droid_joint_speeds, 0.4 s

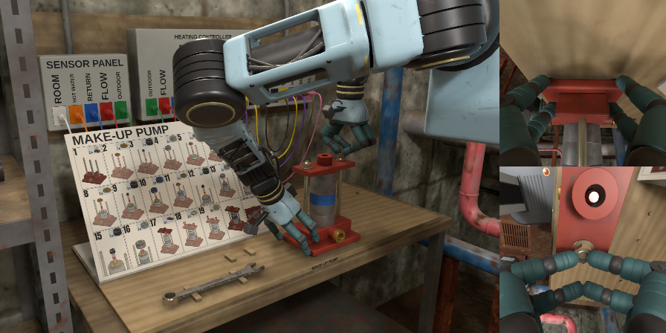R joints 86 47 -98 126 -99 83 -97, 362 -125 202, 0 0 -100, 100 -6 0, 7, tips 19 -11 109, 19 12 109, -19 6 108, -19 -6 108. L joints 75 31 -118 92 -73 32 30, 394 15 43, -12 -53 -84, 97 -23 0, 73, tips 19 45 131, 19 -45 131, -19 -38 132, -19 37 132. Torso joints 795. Base. Camera -110 757 464, 63 -73 -28, -76 -65 0

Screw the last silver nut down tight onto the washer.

[-0.08, -0.07, 0.06, 0.07, -0.05, 0.05, 2.39, 1.00, 0.000, 0.003, 0.000, 0.000, -0.006, -0.005, 0.000, -0.004, -0.001, 0.000, 0.006, -0.002, 0.00, 0.00, 0.00, -0.01, 0.00, 0.00, 0.00, 0.34, 0.000, 0.000, 0.000, 0.000, 0.000, 0.000, 0.000, 0.000, 0.000, 0.000, 0.000, 0.000, 0.001, 0.000, 0.000, 0.000]
